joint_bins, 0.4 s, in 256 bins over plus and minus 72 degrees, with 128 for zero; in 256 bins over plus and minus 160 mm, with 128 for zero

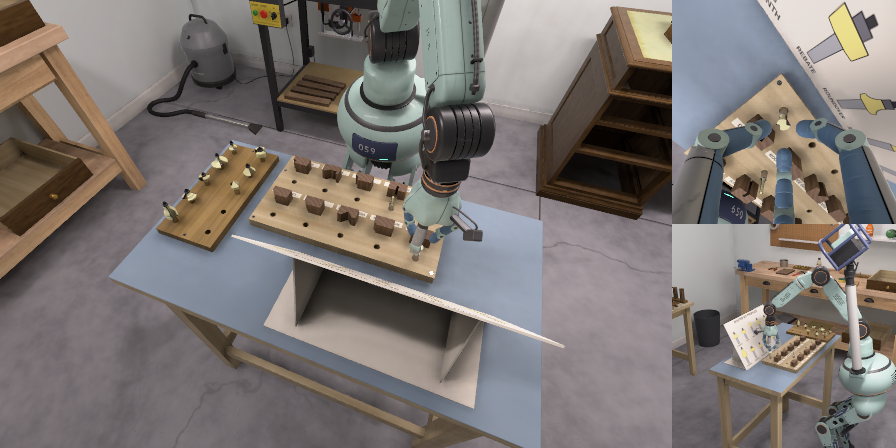R joints -25 24 99 -5 49 95, 437 209 81, -1 0 -100, 38 -93 -1, 31, tips 0 -24 147, 20 12 147, -20 12 147. Torso joints 215. Base. Camera 845 191 612, -57 -23 -79, -36 93 -1

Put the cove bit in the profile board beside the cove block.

139 117 135 129 131 117 64 128 128 128 128 128 128 128 128 128 128 128 128 128
